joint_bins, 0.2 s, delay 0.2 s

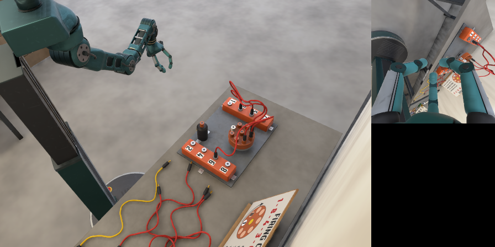R joints -38 39 67 2 -105 114, 495 230 196, 16 -59 -79, 20 -77 61, 31, tips 0 -23 153, 21 12 153, -21 12 152. Torso joints 814. Base. Camera 57 -913 1180, 26 58 -77, 87 -49 -8

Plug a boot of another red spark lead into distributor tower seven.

128 129 126 128 129 128 53 128 128 128 128 128 128 128 128 128 128 128 128 105
